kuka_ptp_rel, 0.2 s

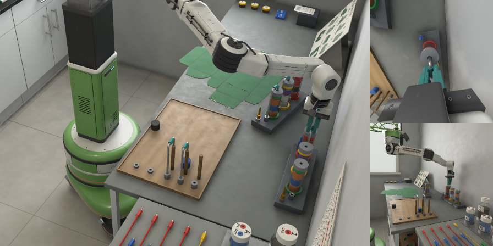R joints 47 83 -101 85 84 -78 -53, 923 -123 1000, 1 0 -100, 100 4 1, 12. Torso joints 546. Base. Camera 936 -1534 2121, -26 71 -65, 92 39 6

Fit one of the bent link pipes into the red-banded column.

PTP_REL {A1 -0.21, A2 -0.06, A3 0.05, A4 0.33, A5 -0.14, A6 -0.09, A7 0.55}
GRIP(0.0)
SET_base({forward 0.0, left -0.2, turn_left -0.06})
